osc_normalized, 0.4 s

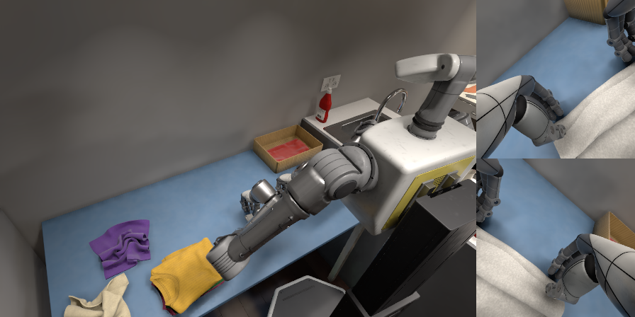R 445 64 51, -14 -3 -99, 97 19 -14, 16, tips 16 34 134, 25 66 136, 6 66 136, -11 66 131. L 415 248 51, -15 -1 -99, -99 -7 15, 16, tips 16 -34 134, 25 -66 135, 7 -66 136, -11 -65 132. Base. Camera -290 688 1081, 68 -33 -66, -40 -92 5

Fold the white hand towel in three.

[-0.002, -0.002, -0.126, -0.008, 0.034, -0.001, 0.98, 0.005, 0.033, 0.000, 0.000, -0.043, 0.001, 0.000, -0.033, 0.000, 0.000, -0.038, 0.000, 0.001, 0.007, -0.125, -0.001, 0.038, 0.003, 0.95, 0.010, -0.031, 0.000, 0.000, 0.038, 0.001, 0.000, 0.045, 0.001, 0.000, 0.044, 0.001, 0.000, 0.000, 0.000]
